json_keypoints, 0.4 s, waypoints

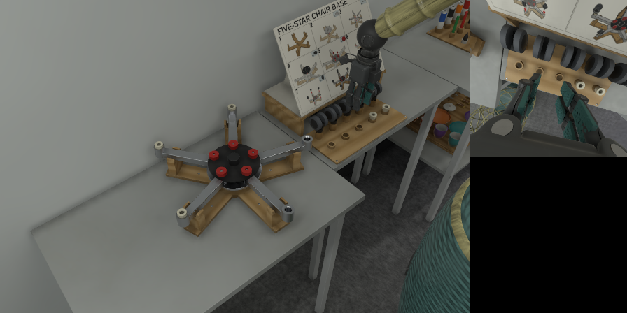R 540 -495 145, 1 2 -100, -30 -95 -2, 40. Camera 192 629 1033, 43 -56 -71, -82 -57 -4
{"arm": {"points": [538.9, -497.2, 264.8, 548.9, -466.5, 145.4, 531.0, -523.5, 144.3]}}

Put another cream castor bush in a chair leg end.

{"arm": {"points": [512.0, -582.3, 237.4, 521.4, -553.3, 117.6, 503.4, -610.4, 117.3]}}
